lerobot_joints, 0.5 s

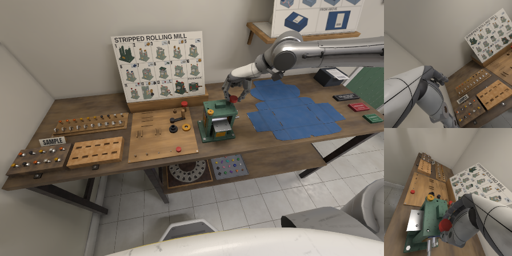R joints 81 84 -84 124 99 -39 -7, 572 -257 200, -1 -1 -100, 50 86 -1, 25, tips 15 30 134, 26 72 136, 6 70 135, -11 45 61. L joints -1 90 47 122 95 -98 32, 434 516 446, 0 0 -100, -100 0 0, 104, tips 9 10 133, 25 -112 135, 6 -113 135, -11 -113 131. Torso joints 716. Base. Head -9 51. Camera 128 -11 600, 61 -10 -78, -16 -99 0
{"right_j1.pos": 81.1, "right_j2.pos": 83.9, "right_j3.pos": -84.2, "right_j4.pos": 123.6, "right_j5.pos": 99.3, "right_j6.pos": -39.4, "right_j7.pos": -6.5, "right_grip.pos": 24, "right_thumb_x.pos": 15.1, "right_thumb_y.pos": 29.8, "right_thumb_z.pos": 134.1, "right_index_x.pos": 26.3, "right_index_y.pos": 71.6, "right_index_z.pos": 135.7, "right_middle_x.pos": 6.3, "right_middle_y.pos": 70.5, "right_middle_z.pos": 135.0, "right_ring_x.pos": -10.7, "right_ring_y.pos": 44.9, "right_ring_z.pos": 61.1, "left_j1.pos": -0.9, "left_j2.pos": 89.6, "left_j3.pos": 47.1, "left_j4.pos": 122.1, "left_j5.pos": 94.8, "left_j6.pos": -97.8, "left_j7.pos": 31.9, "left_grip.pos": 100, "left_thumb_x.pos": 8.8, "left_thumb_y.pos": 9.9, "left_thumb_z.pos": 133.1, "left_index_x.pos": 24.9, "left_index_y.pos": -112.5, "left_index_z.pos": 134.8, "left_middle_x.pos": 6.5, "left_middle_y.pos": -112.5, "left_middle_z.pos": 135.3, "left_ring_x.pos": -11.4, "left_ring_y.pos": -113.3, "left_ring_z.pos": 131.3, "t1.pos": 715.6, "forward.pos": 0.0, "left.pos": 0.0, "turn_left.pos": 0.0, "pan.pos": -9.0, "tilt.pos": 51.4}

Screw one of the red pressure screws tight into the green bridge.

{"right_j1.pos": 75.5, "right_j2.pos": 81.6, "right_j3.pos": -84.6, "right_j4.pos": 136.6, "right_j5.pos": 47.3, "right_j6.pos": -61.3, "right_j7.pos": 79.8, "right_grip.pos": 10, "right_thumb_x.pos": 17.1, "right_thumb_y.pos": 53.5, "right_thumb_z.pos": 127.0, "right_index_x.pos": 24.3, "right_index_y.pos": 58.5, "right_index_z.pos": 132.4, "right_middle_x.pos": 6.0, "right_middle_y.pos": 61.8, "right_middle_z.pos": 131.4, "right_ring_x.pos": -10.7, "right_ring_y.pos": 46.6, "right_ring_z.pos": 60.6, "left_j1.pos": -1.0, "left_j2.pos": 89.4, "left_j3.pos": 47.0, "left_j4.pos": 122.1, "left_j5.pos": 94.6, "left_j6.pos": -97.8, "left_j7.pos": 31.9, "left_grip.pos": 100, "left_thumb_x.pos": 8.8, "left_thumb_y.pos": 9.9, "left_thumb_z.pos": 133.1, "left_index_x.pos": 24.9, "left_index_y.pos": -112.5, "left_index_z.pos": 134.8, "left_middle_x.pos": 6.5, "left_middle_y.pos": -112.5, "left_middle_z.pos": 135.3, "left_ring_x.pos": -11.4, "left_ring_y.pos": -113.3, "left_ring_z.pos": 131.3, "t1.pos": 716.1, "forward.pos": 0.1, "left.pos": -0.1, "turn_left.pos": 0.0, "pan.pos": -9.0, "tilt.pos": 51.4}
